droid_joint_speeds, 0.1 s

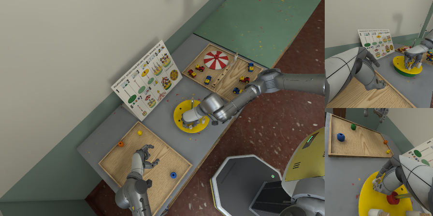R joints 40 23 -63 109 28 -69 35, 541 67 79, -4 1 -100, 69 73 -1, 9, tips 15 31 134, 18 66 136, 7 48 68, -11 46 60. L joints 19 70 -26 106 115 -41 -7, 568 313 173, -15 -64 -75, -89 41 -18, 31, tips 13 -18 134, 17 -84 135, 7 -47 80, -11 -44 71. Torso joints 821. Base. Camera 340 355 1013, 38 -27 -89, -75 -65 -13

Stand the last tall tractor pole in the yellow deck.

[0.16, 0.05, 0.13, 0.26, 0.19, -0.29, 0.07, 0.78, -0.001, -0.026, 0.000, 0.000, 0.029, -0.001, 0.000, 0.000, 0.000, 0.000, -0.010, 0.020, 0.00, 0.00, 0.00, 0.00, 0.00, 0.00, 0.00, 0.70, 0.000, 0.000, 0.000, 0.000, 0.000, 0.000, 0.000, 0.000, 0.000, 0.000, 0.000, 0.000, 0.000, 0.000, 0.000, 0.00]
